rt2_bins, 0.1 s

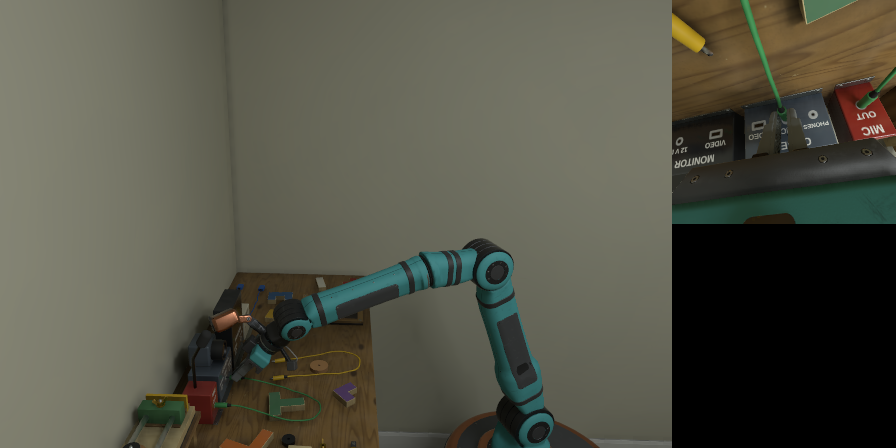R 936 188 927, 66 -3 -75, 4 100 0, 10. Camera 694 1312 1731, -1 -95 -32, -100 1 2

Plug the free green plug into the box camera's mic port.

0 131 128 128 128 127 128 254
